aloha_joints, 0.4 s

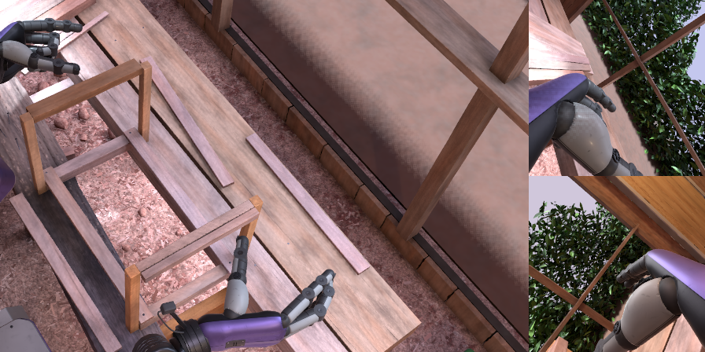R joints 14 27 -18 137 -27 -57 133, 784 -315 256, 87 50 -1, 50 -86 4, 168, tips 26 -18 216, 37 182 218, 7 183 219, -22 184 213, -49 181 180. L joints -6 32 14 141 7 -49 126, 716 494 213, 86 -51 -5, -49 -85 19, 105, tips 27 10 217, 27 -167 219, 11 -76 130, -17 -70 116, -38 -68 104. Torso joints 283. Camera 176 -742 1644, 42 37 -83, 79 -59 13
[-0.103, 0.557, 0.243, 2.456, 0.128, -0.852, 2.197, 0.63, 0.027, 0.010, 0.217, 0.027, -0.167, 0.219, 0.011, -0.076, 0.130, -0.017, -0.070, 0.116, -0.038, -0.068, 0.104, 0.248, 0.473, -0.315, 2.389, -0.475, -0.991, 2.315, 1.00, 0.026, -0.018, 0.216, 0.037, 0.182, 0.218, 0.007, 0.183, 0.219, -0.022, 0.184, 0.213, -0.049, 0.181, 0.180, 0.283]

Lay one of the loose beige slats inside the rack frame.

[-0.060, 0.771, 0.193, 2.314, 0.276, -0.720, 2.117, 0.47, 0.027, -0.011, 0.218, 0.027, -0.149, 0.220, 0.011, -0.076, 0.131, -0.017, -0.070, 0.116, -0.037, -0.068, 0.104, 0.251, 0.473, -0.315, 2.391, -0.473, -0.993, 2.314, 1.00, 0.026, -0.018, 0.216, 0.037, 0.182, 0.218, 0.007, 0.183, 0.219, -0.022, 0.184, 0.213, -0.049, 0.181, 0.180, 0.282]
